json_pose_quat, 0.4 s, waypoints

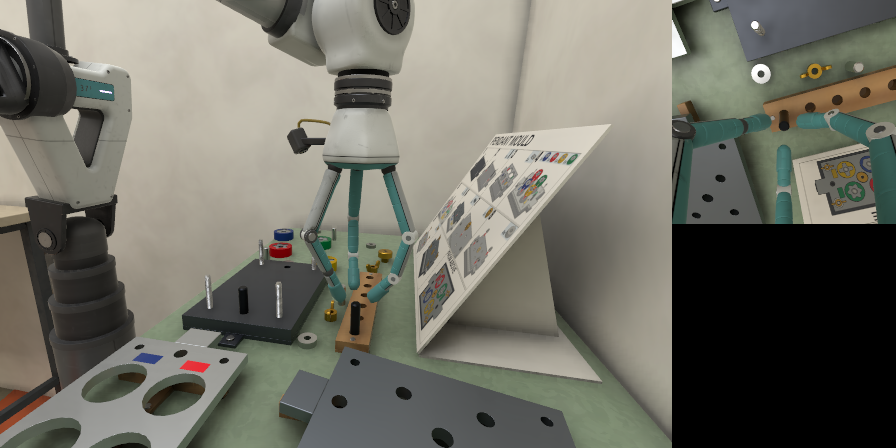R 653 -215 895, 0 0 -100, 72 69 0, 29, tips 0 -21 199, 18 10 199, -18 11 199. Base. Camera 700 -579 1066, -19 95 -24, 98 20 2
{"arm": {"position": [0.653, -0.215, 0.895], "rotation": [0.000, 0.393, 0.920, 0.001], "gripper": 0.029, "thumb": [0.000, -0.021, 0.199], "index": [0.018, 0.010, 0.199], "middle": [-0.018, 0.011, 0.199]}, "base": [0.000, 0.000, 0.000]}

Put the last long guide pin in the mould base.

{"arm": {"position": [0.654, -0.216, 0.874], "rotation": [0.001, 0.393, 0.920, 0.001], "gripper": 0.030, "index": [0.019, 0.011, 0.199]}}
